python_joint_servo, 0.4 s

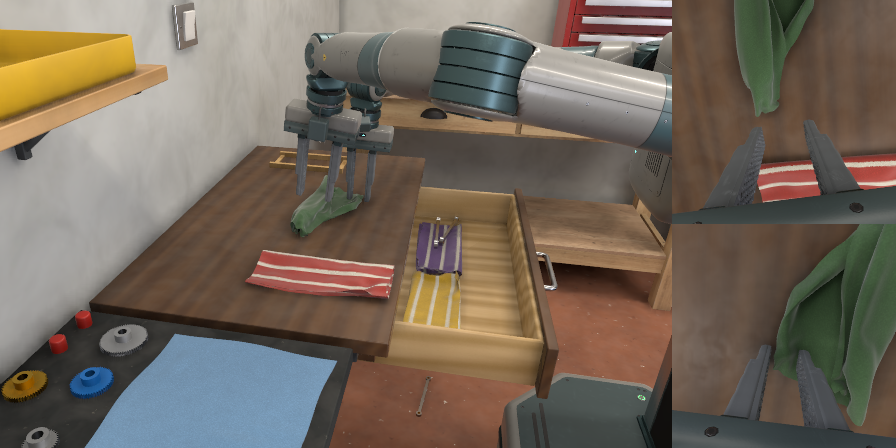R joints 85 24 -86 84 -97 90 -30, 687 -105 823, 5 0 -100, 100 0 5, 30. L joints 105 25 -106 79 102 -75 -38, 733 124 923, 14 -9 -99, -99 0 -14, 45. Torso joints 596. Base. Camera 492 1058 1333, 19 -88 -45, -98 -21 1
right.servo_j([1.484, 0.413, -1.499, 1.470, -1.697, 1.572, -0.520])
right.gripper.move(0.030)
left.servo_j([1.841, 0.432, -1.848, 1.386, 1.782, -1.306, -0.658])
left.gripper.move(0.045)
torso.move(0.596)
base.move(0.000, 0.000, 0.000)

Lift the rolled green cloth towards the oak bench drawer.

right.servo_j([1.480, 0.410, -1.501, 1.460, -1.699, 1.568, -0.526])
right.gripper.move(0.025)
left.servo_j([1.839, 0.430, -1.848, 1.381, 1.783, -1.306, -0.661])
